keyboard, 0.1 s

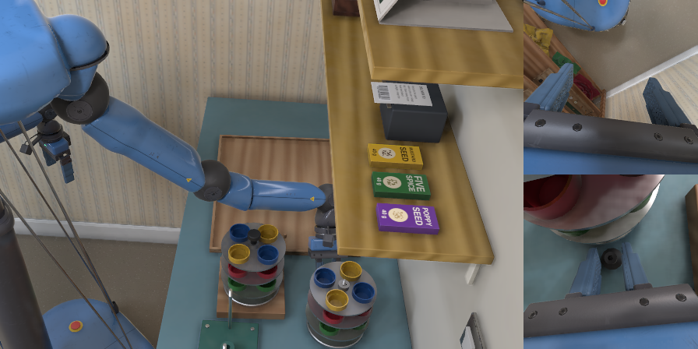R 224 1208 976, 4 81 -59, -100 0 -7, 30. L -551 1179 1357, 1 100 0, -70 0 72, 94. Base. Camera 2085, 3 65 76, 100 -5 0

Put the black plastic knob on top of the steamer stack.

-
